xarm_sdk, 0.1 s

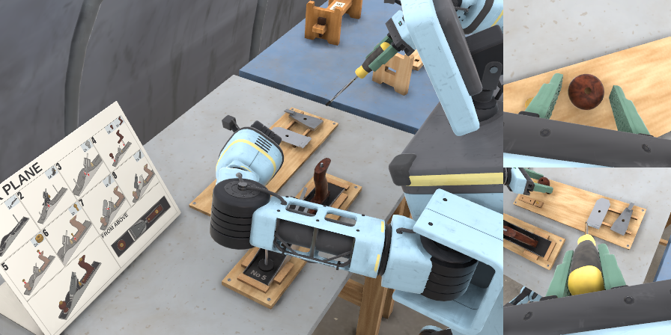R 421 -296 263, 53 38 -76, 57 -82 -1, 29. L 622 7 51, 53 -30 -79, -50 -87 0, 61. Base. Camera -51 990 1025, 42 -65 -63, -84 -54 0
right.set_servo_cartesian([420.7, -296.2, 263.0, -179.4, -40.4, 34.7])
right.set_gripper_position(225)
left.set_servo_cartesian([621.6, 6.7, 51.2, 179.9, -37.4, -29.8])
left.set_gripper_position(474)
base.move(0.0, 0.0, 0.0)

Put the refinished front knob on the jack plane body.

right.set_servo_cartesian([420.6, -296.1, 263.3, -179.4, -40.4, 34.7])
right.set_gripper_position(0)
left.set_servo_cartesian([621.6, 6.7, 51.3, 179.8, -37.4, -29.7])
left.set_gripper_position(165)
base.move(0.0, -0.1, 0.0)
